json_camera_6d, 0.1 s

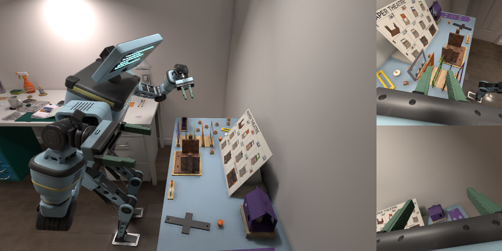R -124 52 511, 99 15 -8, -15 59 -79, 110. L 3 -176 1240, 26 90 -36, -97 24 -9, 30. Base. Camera 778, 0 -85 -53
{"right": {"position": [-0.124, 0.052, 0.511], "rotation": [0.070, -0.794, -0.603, -0.149, 0.590, -0.794], "gripper": 0.110}, "left": {"position": [0.003, -0.176, 1.240], "rotation": [-0.010, -0.366, -0.930, -0.966, 0.244, -0.086], "gripper": 0.030}, "base": [0.000, 0.000, 0.000]}

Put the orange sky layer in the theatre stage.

{"right": {"position": [-0.125, 0.052, 0.511], "rotation": [0.070, -0.794, -0.603, -0.148, 0.590, -0.794], "gripper": 0.110}, "left": {"position": [0.021, -0.149, 1.234], "rotation": [0.007, -0.230, -0.973, -0.978, 0.200, -0.055], "gripper": 0.030}, "base": [0.000, 0.000, 0.000]}
